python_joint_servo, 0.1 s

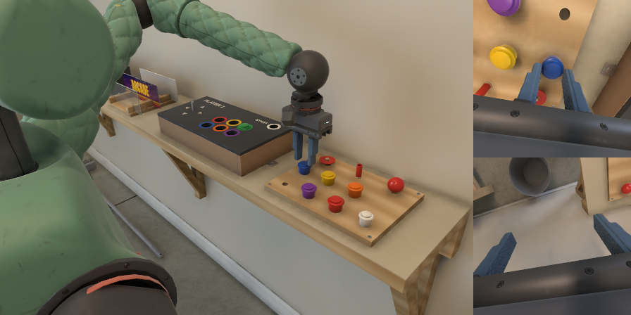R joints 138 57 -111 106 -60 102 -132, 657 -341 319, 0 0 -100, 0 100 0, 110. L joints 123 39 -116 122 109 -74 79, 622 99 58, 0 0 -100, -7 100 0, 30. Torso joints 482. Camera 60 -426 491, 50 72 -49, 80 -60 -7
right.servo_j([2.412, 0.988, -1.935, 1.847, -1.052, 1.789, -2.309])
right.gripper.move(0.110)
left.servo_j([2.143, 0.679, -2.023, 2.129, 1.909, -1.293, 1.376])
left.gripper.move(0.030)
torso.move(0.482)

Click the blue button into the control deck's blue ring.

right.servo_j([2.413, 0.989, -1.935, 1.847, -1.051, 1.790, -2.309])
left.servo_j([2.143, 0.676, -2.039, 2.132, 1.900, -1.276, 1.379])
